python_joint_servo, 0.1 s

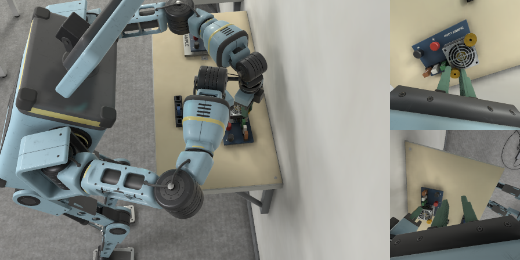R joints 132 31 -83 104 -76 100 139, 467 -113 182, 1 0 -100, -89 -45 -1, 29. L joints 124 7 -95 64 -84 88 -158, 594 23 72, 0 0 -100, 57 82 0, 20. Torso joints 385. Base. Camera 386 -881 1272, 2 57 -82, 100 -8 -3
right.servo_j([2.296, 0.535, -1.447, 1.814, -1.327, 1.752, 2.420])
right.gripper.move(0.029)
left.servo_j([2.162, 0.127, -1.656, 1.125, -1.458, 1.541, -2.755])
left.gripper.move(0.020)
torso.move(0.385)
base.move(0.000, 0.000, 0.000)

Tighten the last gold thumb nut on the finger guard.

left.servo_j([2.160, 0.128, -1.652, 1.126, -1.460, 1.543, -2.854])
left.gripper.move(0.000)
